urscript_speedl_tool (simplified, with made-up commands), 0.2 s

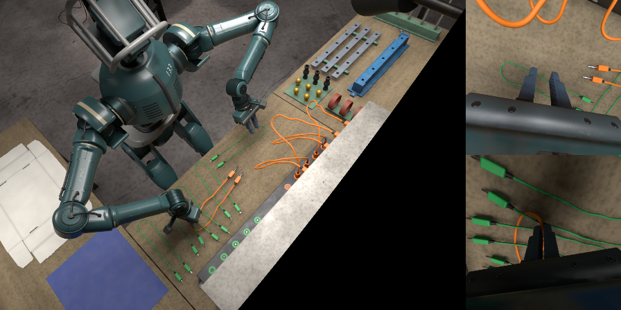R -264 1097 354, 3 100 0, -96 3 28, 5. L -5 997 699, 27 94 -21, -61 0 -79, 22. Base. Camera 1134, -8 86 50, 100 9 0

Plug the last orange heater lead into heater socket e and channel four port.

right: speedl(in_tool([-0.001, -0.015, -0.177, 0.22, -0.12, 0.26]), a=5)
right: rq_move(242)
left: speedl(in_tool([0.000, 0.000, 0.000, 0.00, 0.00, 0.00]), a=5)
left: rq_move(203)
set_base([0.000, 0.000, 0.00])
